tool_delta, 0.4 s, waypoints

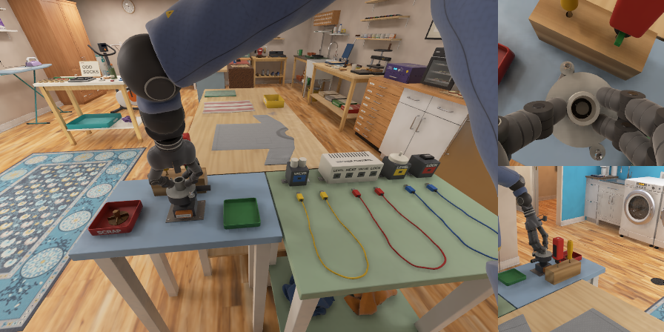R -211 365 467, -18 91 38, 88 -2 47, 26, tips 0 -25 176, 15 24 178, -15 23 178. Base. Camera 500, 0 56 83, 100 0 0

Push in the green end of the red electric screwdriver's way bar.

R500500500500500500530t500485500i500514500m500516500 B500500500
